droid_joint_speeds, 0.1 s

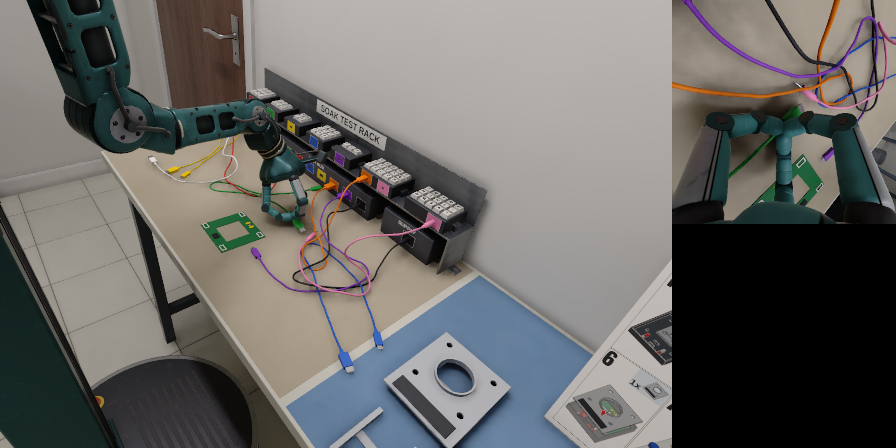R joints -13 -3 85 -20 -52 164, 401 -31 17, -2 -52 -86, -88 -39 26, 1, tips 0 -9 135, 6 3 134, -9 5 135. Torso joints 813. Base. Camera -30 -603 554, 56 57 -60, 76 -64 9

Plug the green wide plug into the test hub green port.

[0.00, -0.01, 0.12, 0.03, -0.11, -0.05, 1.00, 0.000, 0.000, 0.000, 0.000, 0.000, 0.000, 0.000, 0.000, 0.000, 0.000, 0.000, 0.000, 0.00]
